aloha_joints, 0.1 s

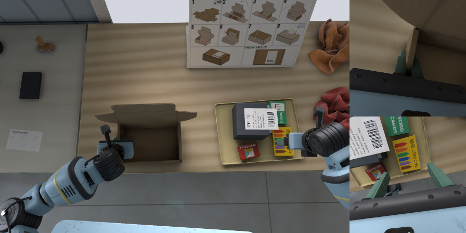R joints 115 66 -77 94 84 -90 27, 550 -433 117, 14 0 -99, -1 -100 0, 86. L joints 91 34 -66 109 37 -90 65, 586 149 34, 53 2 -84, 2 -100 -1, 9. Torso joints 343. Base. Camera 390 -44 1023, 27 0 -96, -1 -100 0
[1.581, 0.586, -1.159, 1.896, 0.648, -1.569, 1.133, 0.08, 2.009, 1.159, -1.339, 1.639, 1.468, -1.574, 0.474, 0.78, 0.343, 0.000, 0.000, 0.000]

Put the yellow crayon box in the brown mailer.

[1.583, 0.583, -1.163, 1.893, 0.645, -1.573, 1.133, 0.06, 1.964, 1.148, -1.349, 1.619, 1.445, -1.525, 0.467, 0.78, 0.343, 0.000, 0.000, 0.000]
